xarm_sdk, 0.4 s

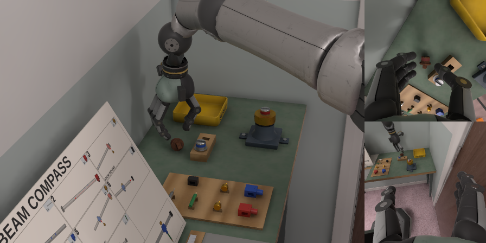R 464 -297 296, 65 58 -50, 68 -74 2, 126, tips 0 -75 145, 23 74 147, 0 74 147, -23 74 147. L 721 268 61, 7 0 -100, -10 -100 0, 38, tips 0 29 145, 23 -27 146, 0 -27 147, -23 -27 147. Base. Camera -457 796 778, 80 -37 -48, -43 -90 -2
right.set_servo_cartesian([463.6, -297.4, 295.6, 177.4, -60.2, 44.7])
right.set_gripper_position(850)
right.move_thumb(0.0, -75.3, 145.1)
right.move_index(23.0, 73.6, 146.7)
right.move_middle(0.0, 73.6, 146.7)
right.move_ring(-23.0, 73.6, 146.7)
left.set_servo_cartesian([720.7, 268.5, 60.7, -179.7, -3.9, -5.7])
left.set_gripper_position(256)
left.move_thumb(0.0, 28.8, 144.9)
left.move_index(23.0, -27.2, 146.3)
left.move_middle(0.0, -26.9, 146.5)
left.move_ring(-23.0, -26.8, 146.5)
base.move(0.0, 0.0, 0.0)

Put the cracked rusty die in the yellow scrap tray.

right.set_servo_cartesian([463.6, -297.3, 295.8, 177.4, -60.2, 44.7])
left.set_servo_cartesian([718.8, 267.5, 29.3, -179.7, -3.9, -5.7])
left.set_gripper_position(225)
left.move_thumb(0.0, 25.3, 144.9)
left.move_index(23.0, -24.2, 146.3)
left.move_middle(0.0, -23.4, 146.5)
left.move_ring(-23.0, -23.3, 146.5)
base.move(0.0, -0.1, 0.0)
